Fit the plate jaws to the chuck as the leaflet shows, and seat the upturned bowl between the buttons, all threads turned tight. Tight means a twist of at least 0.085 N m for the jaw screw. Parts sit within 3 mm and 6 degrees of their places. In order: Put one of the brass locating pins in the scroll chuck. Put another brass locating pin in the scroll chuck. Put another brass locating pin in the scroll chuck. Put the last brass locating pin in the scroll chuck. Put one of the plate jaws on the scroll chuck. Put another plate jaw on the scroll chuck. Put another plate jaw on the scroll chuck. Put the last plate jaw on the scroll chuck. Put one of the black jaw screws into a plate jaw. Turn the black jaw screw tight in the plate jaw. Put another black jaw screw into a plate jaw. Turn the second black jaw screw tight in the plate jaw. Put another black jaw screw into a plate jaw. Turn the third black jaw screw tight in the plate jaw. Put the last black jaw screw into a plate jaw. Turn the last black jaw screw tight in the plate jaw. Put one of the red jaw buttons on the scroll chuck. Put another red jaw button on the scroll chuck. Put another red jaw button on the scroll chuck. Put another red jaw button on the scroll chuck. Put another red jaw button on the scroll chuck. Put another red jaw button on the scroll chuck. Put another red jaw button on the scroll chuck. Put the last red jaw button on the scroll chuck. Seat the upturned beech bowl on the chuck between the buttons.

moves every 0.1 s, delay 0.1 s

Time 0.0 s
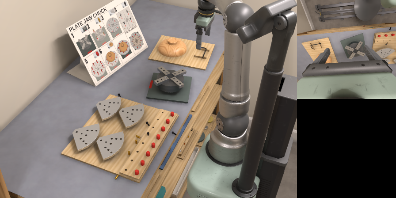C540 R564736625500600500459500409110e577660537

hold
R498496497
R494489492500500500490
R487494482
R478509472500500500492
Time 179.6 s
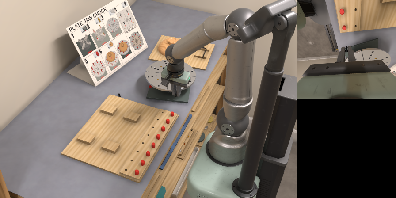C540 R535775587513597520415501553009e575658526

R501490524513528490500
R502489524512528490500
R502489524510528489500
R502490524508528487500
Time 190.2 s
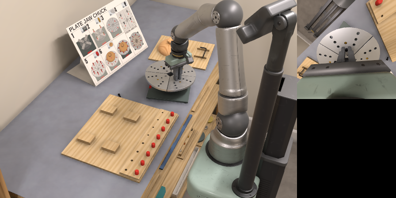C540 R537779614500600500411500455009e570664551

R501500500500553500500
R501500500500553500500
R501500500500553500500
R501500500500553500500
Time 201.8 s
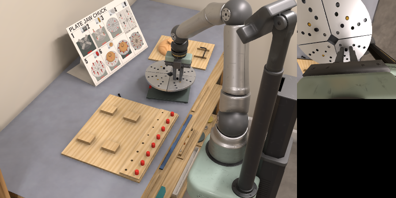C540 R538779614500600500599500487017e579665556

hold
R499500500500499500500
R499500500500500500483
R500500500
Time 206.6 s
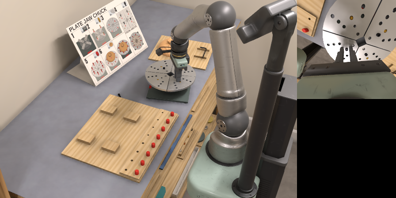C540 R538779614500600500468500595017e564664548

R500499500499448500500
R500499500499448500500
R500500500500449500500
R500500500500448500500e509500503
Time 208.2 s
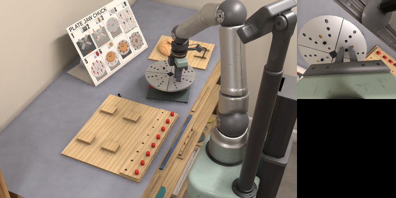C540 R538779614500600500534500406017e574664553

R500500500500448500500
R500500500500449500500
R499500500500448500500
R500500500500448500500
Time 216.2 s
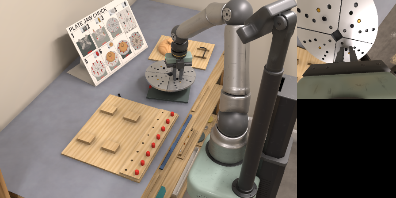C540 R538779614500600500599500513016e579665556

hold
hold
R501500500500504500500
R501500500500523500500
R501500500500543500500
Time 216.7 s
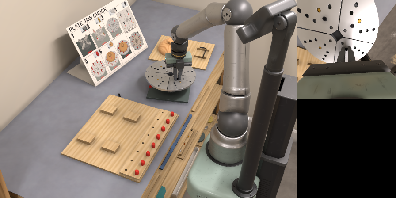C540 R537779614500600500599500512009e579665555

R501500500500552500500
R501500500500554500500
R501500500500554500500
R501500500500553500500
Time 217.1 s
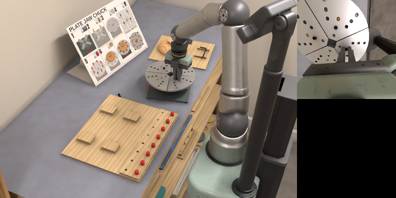C540 R537779614500600500576500436008e575664553

R502500500500554500500e497500499
R502500500500554500500
R502500500500554500500
R502500500500554500500
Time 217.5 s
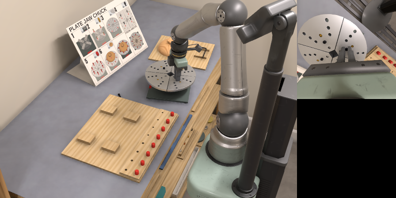C540 R537779614499600500506500400009e573664552

R502500500499553500500
R502500500499553500500
R502500500500554499500
R502500500500554499500
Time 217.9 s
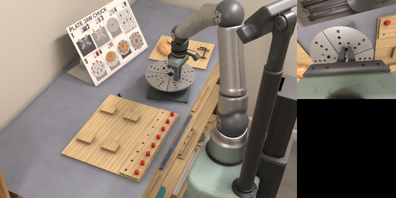C540 R537779614499600500432500426009e570664551

R501500500500554500500
R501500500500554500500
R501500499500554500500
R501500499500554500500
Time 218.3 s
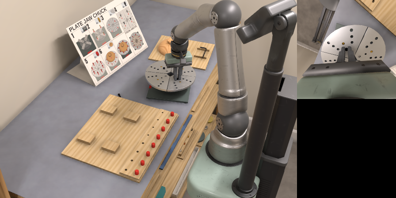C540 R537779614500600500401500489008e568664550

R501500500499554500500
R501500500499553500500
R501500500500553500500
R501500500500553500500
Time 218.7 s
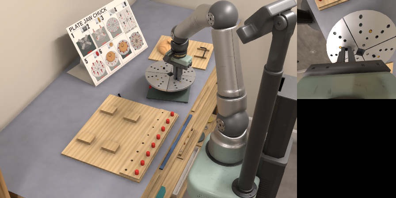C540 R537779614500600500424500565009e566664549

R501500500500553500500e498500498
R501500500500553499500
R501500500500553499500
R501500500500553500500
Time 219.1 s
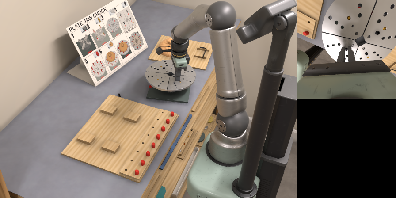C540 R538779614500600500494500600009e564664548

R501500500500553500500
R501500500500549499500
R501500500500531499500
hold
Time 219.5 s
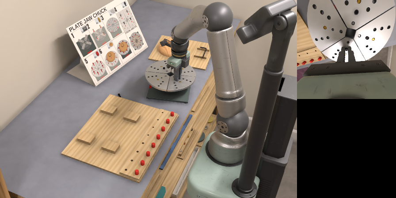C540 R537779614500600500567500574009e561664547

hold
hold
R501500500500493500510
R501500500500484500508
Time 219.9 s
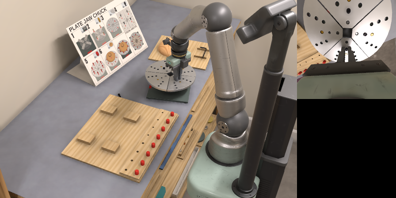C540 R537779614500600500574500568008e561664547

R501500500500468499500
R499500500500454500500
R499500500500449500500
R500500500500449500500
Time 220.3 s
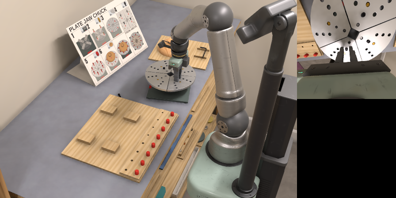C540 R538779614500600500536500593017e562664548

R500500500500448500500
R500500500500448500500
R500499500500448500500
R500499500500448500500e509499504
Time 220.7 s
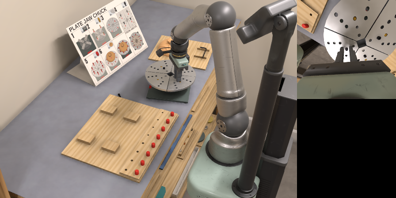C540 R538779614500600500459500591017e564664548

R500500500500448500500
R500500501500449500500
R500500500499449500500
R500500500499448500500
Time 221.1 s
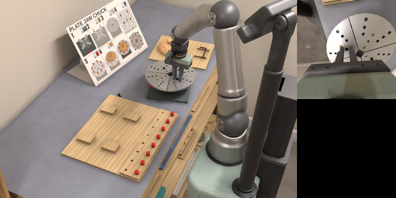C540 R538779614500600500403500526017e568664550

R500500500500448500500
R500500500500448500500
R500500500500448500500
R500500500500448500500
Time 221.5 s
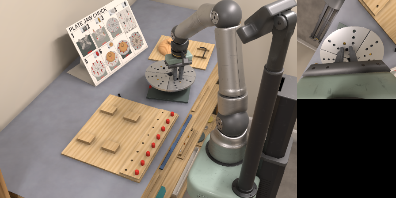C540 R538779614500600500409500458017e569664551

R500500500500449500500
R500500500500449500500
R500500500500448500500
R500500500500448500500
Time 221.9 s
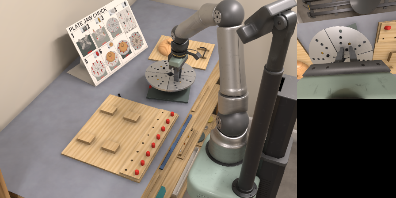C540 R538779614500600500466500406017e572664552

R500500500500449500500e509501505
R500500500500449500500
R501500500500448500500
R500500500500448500500
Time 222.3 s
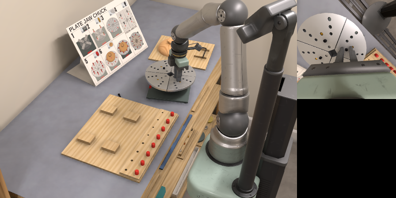C540 R538779614500600500543500410017e575664553

R500500500500448500500
R500500500500448500500
R500500500500449500500
R500500500500452500500
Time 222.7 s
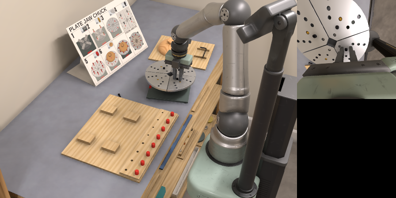C540 R538779614500600500597500478017e578665555

R500500500500470500500
hold
hold
R500500500500500500484
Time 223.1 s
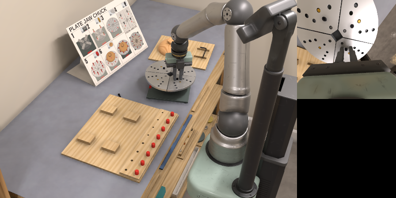C540 R538779614500600500599500514016e580665556

hold
hold
hold
R501500500500504500500
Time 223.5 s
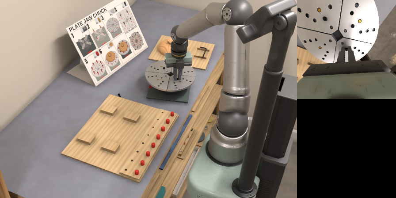C540 R537779614500600500599500514009e579665556

R501500500500523500500
R501500500500543500500
R501500500500552500500
R501500500500554500500
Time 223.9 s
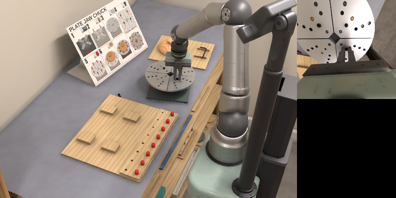C540 R537779614500600500598500481009e578664555

R501500500500554500500
R501500500500553499500
R501500500500553500500
R501500500500554500500
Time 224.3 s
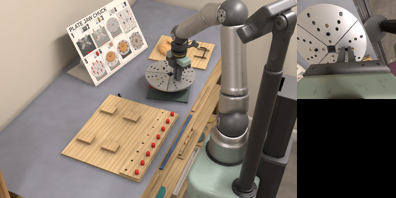C540 R537779614500600500554500416009e574664553

R501500500500554500500
R501500500500553500500e497500499
R501500500499553500500
R501500500499553500500
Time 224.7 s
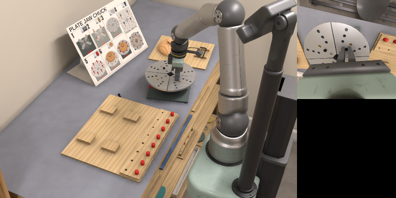C540 R537779614500600500475500403009e572664552

R501500500500553499500
R501500500500553499500
R501500500500553500500
R501500500500553500500
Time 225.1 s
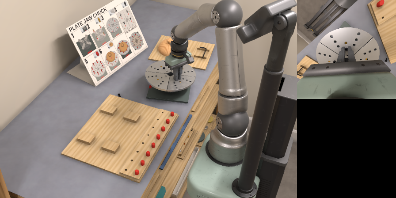C540 R537779614500600500413500451009e570664551

R501500500500553500500
R501500500500553500500
R501500500500553500500
R501500500500553499500
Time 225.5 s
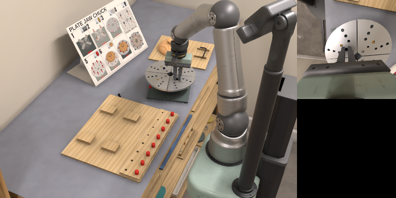C540 R537779614500600500404500529009e567664550

R501500500500553499500
R501500500500554500500
R501500500500554500500e498500498
R500500499500553500500
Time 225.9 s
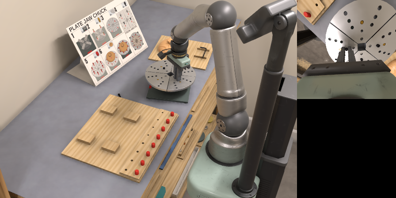C540 R538779614500600500455500589009e564664549

R500500500500553500500
R500500500500553500500
R500500500500553500500
R500500500501550500500
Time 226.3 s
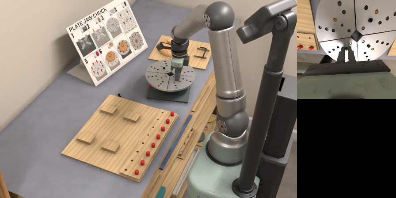C540 R538779614500600500534500594009e562664548

R500500501501531500500
R500500501500511500500
hold
hold
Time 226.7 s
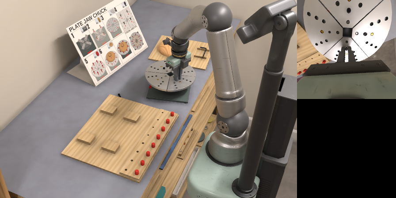C540 R538779614500600500574500567008e561664547

R500500501500499500511
hold
hold
hold
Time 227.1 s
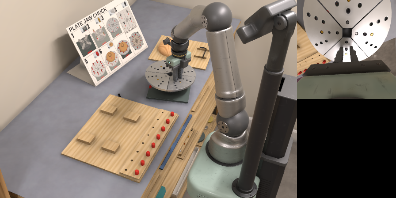C540 R538779614500600500574500568019e561664547

hold
hold
R500493500
R500486500
R500484499
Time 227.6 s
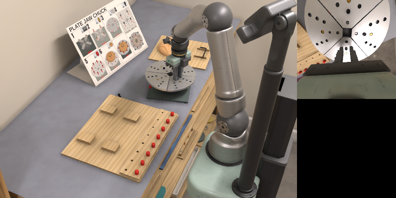C540 R538776614500600500573500568019e562663545

R500487499
R500493500
hold
R500500500
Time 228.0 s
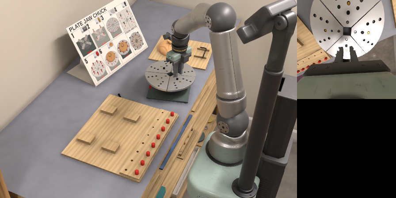C540 R538772614500600500573500568019e563663544

hold
hold
B500495500
B500486500
B500476500
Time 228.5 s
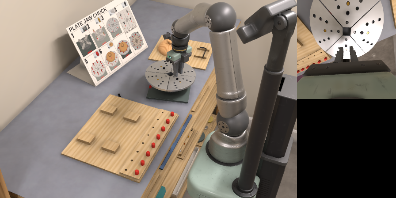C540 R538772615500600500573500568019e563663544

B500466500
B500458499
B500450499
B500444500
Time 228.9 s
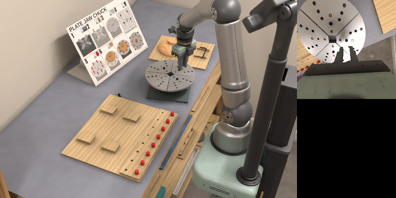C540 R545772630500600500573500568019e569663557

B500439500
B500436499
B501434499
B501433500
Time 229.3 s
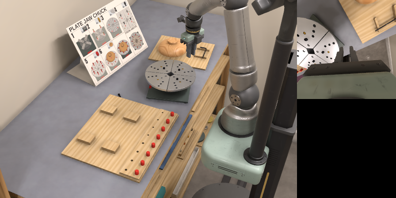C540 R556772655500600500573500568019e580663581

B500434500
B500436499
B500440499
B500445500
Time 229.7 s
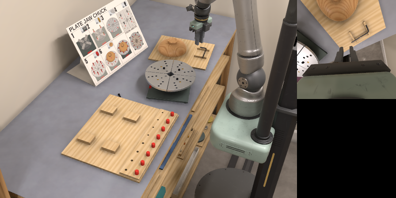C540 R568772681500600500574500568019e592663608

B500451500
B501459499
B501468499
B500477500
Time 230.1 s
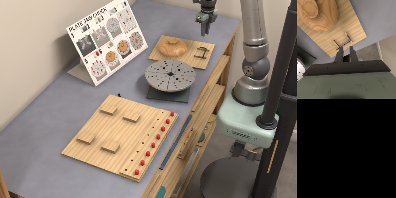C540 R577773700500600500574501568019e601663628

B500486500
hold
hold
R495490495501496501500 B500500500
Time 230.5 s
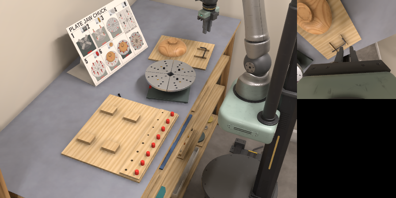C540 R579772705500600500574500568019e604663634

R489483490502491502500
R477488479503482503500
R465497470504474505500
R461502465503470507500
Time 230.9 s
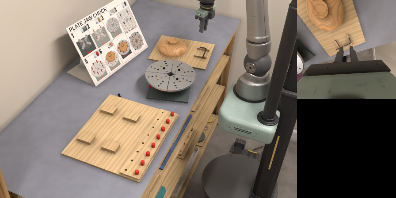C540 R569768696494600504553500584019e609660627

R462502464503470507500
R461503465502469508500
R460502465501469508500
R460502466500470508500
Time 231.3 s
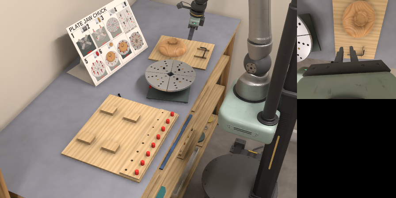C540 R552769681482598501509500600019e610659623

R460503464499470508500
R461503465498469509500
R461502465497469508500
R461502465497470508500
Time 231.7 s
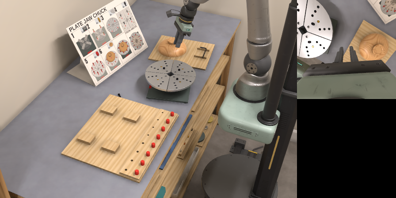C540 R537770667473596490468501595019e607660623

R460503465496470508500
R461503465495470507500
R460503466494470506497
R460502465493469505497
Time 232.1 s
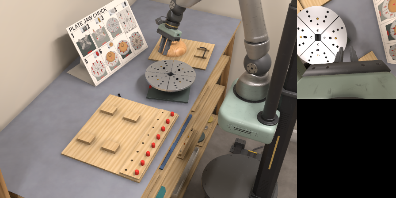C540 R519771652472592472429500571019e598663628

R461502465493469504500
R461503465492470504500
R461503465492470503500
R461503466492470502500
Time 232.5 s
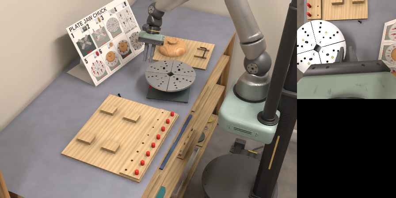C540 R501772636485586451405501530016e582670636

R461502466492470501500
R462502466492471500500
R462504466492471500500
R464509467492472499500
